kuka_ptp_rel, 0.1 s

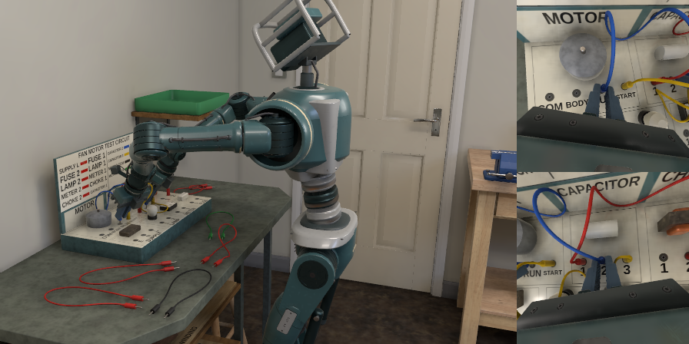R joints 88 20 -115 80 61 -50 70, 603 -76 91, 50 7 -86, 14 -99 0, 11. L joints 89 25 -119 84 57 -38 62, 604 93 90, 54 -19 -82, -34 -94 -1, 11. Torso joints 463. Base. Camera -344 1519 701, 31 -91 -27, -95 -32 1

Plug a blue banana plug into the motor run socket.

R: PTP_REL {A1 -0.12, A2 -0.15, A3 0.00, A4 -0.19, A5 -0.03, A6 0.04, A7 0.00}
R: GRIP(0.3)
L: PTP_REL {A1 -0.26, A2 -0.03, A3 -0.03, A4 -0.31, A5 -0.08, A6 0.22, A7 -0.10}
L: GRIP(0.0)
